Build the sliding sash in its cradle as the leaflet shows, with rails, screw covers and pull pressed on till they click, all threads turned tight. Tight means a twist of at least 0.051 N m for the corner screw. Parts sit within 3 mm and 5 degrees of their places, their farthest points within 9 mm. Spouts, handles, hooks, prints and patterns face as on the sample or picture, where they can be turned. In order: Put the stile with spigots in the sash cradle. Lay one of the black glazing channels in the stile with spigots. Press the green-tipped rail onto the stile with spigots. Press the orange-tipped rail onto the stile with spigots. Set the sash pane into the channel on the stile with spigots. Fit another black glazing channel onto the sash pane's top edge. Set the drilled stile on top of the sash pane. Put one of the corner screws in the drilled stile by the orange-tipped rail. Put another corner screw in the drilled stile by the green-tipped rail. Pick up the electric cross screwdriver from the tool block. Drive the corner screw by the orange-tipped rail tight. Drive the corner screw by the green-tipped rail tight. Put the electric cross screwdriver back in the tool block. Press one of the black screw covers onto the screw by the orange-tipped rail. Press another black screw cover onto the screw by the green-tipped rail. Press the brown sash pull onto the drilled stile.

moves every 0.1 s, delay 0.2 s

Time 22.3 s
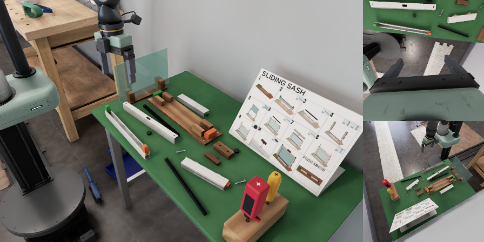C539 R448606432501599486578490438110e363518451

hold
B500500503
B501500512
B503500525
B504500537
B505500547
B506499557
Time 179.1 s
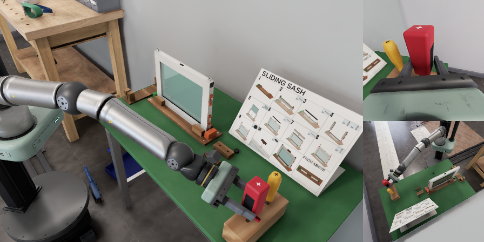C539 R543649348583527452450500414051e416616419

R500500500500500500490
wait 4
R500491500
R500482500
R500474500
R500475500
R500475500
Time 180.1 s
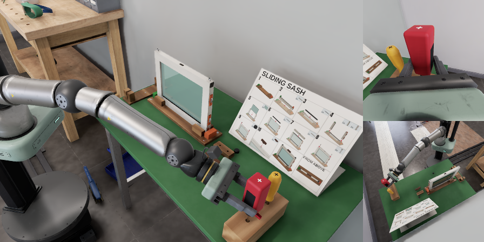C539 R543644348583527452450500414051e416614419

R500475501
R499474503499499500500
R499474507500497500500
R497469514500495500500
R496465523500492500500
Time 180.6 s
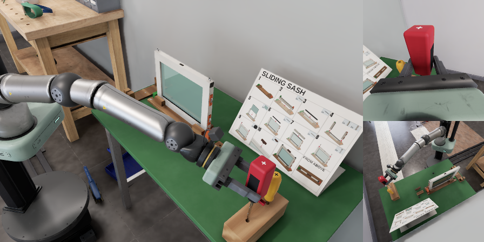C539 R543632348584527452450499413051e414608419

R495463533500490500500
R494464538500490500500
R493465543500490500500
R493468545500490500500
R492472546500491500500
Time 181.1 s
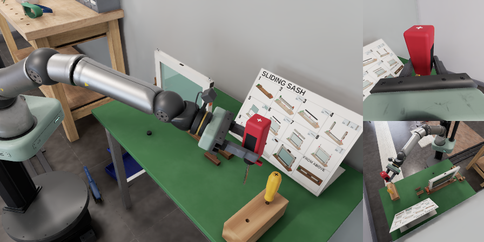C539 R540611365590527466465499406051e405589418

R492474546500492500500
R492475547501491499500
R491478548501491500500
R491479548500492500500
R491480550500492500500
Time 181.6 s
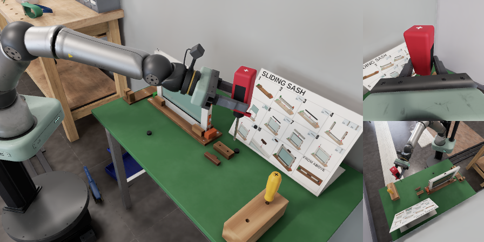C539 R535596391595526483482500402051e393573421

R491482549500491500500
R490483550500491500500
R490485551500491500500
R490486553500490500500
R490489552500489500500
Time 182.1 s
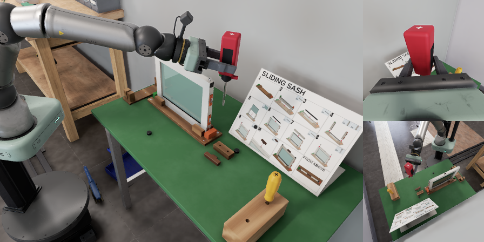C539 R530586419596526498498500400051e384563426

R490492551500489500500
R491496548500488500500
R492499542500488499500
R494501529501490499500
R497502518501493500500
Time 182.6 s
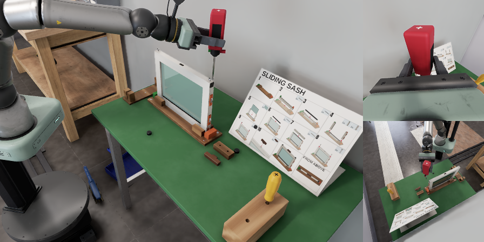C539 R525582447595526518519499402051e379559427

R499502508500496500500
hold
hold
hold
R500502501500502500500
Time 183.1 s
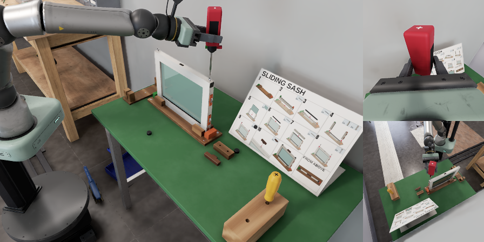C539 R523583454593526527528499404051e380562422

R501505502
R501505503500502500500
R500505500
R499504500
R500504499
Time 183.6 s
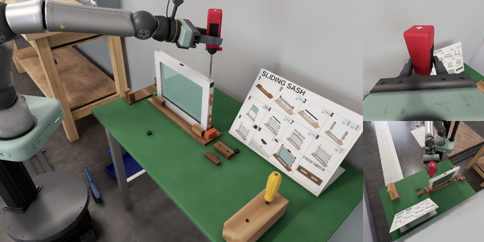C539 R524585455593526525526500403051e380561424

R500505500500500501500
R500505501
R500507501
R501509501501499502500
R501510500
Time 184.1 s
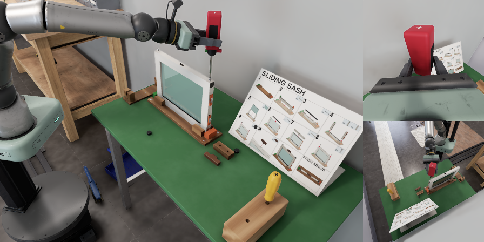C539 R524586455594526524525499403051e380561424

R501510500501500503500
hold
hold
R500510501
hold
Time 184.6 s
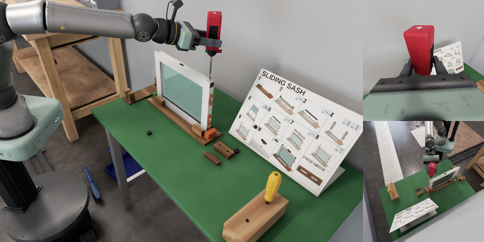C539 R524586455594526524525499403051e380561424

hold
R501510501
hold
hold
hold
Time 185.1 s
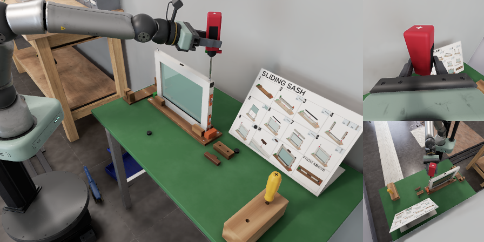C539 R524587455594526524525499403051e380561424

R500510501
hold
hold
hold
R501510501
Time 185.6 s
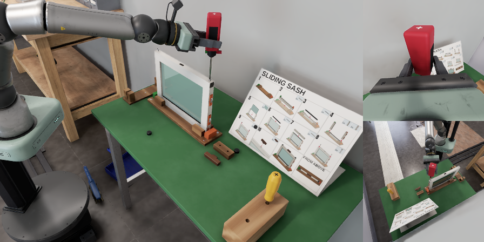C539 R523587455594526524525499403051e380561424

hold
hold
R500510501
hold
hold
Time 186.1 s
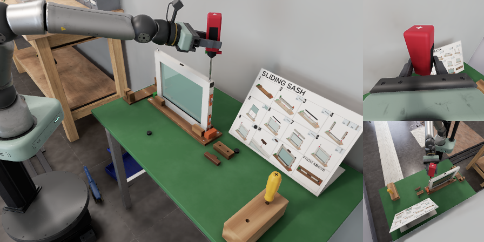C539 R524587455593526524525499403051e381561424

hold
hold
hold
hold
hold
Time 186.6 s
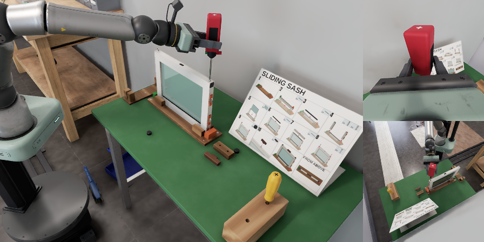C539 R524588455593526525526499403051e381561424

hold
hold
R500509501
hold
hold
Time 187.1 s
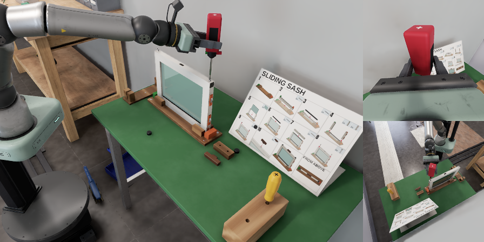C539 R524588455593526525526499403051e381562423

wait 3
R500507503500494502500
R500504503501490501500
R500502500502492501500
R500500501
hold
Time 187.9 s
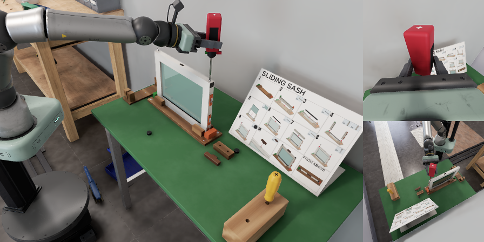C539 R523588455592526530531499405051e382566417

R500498501
R500496501
R499494501
hold
hold
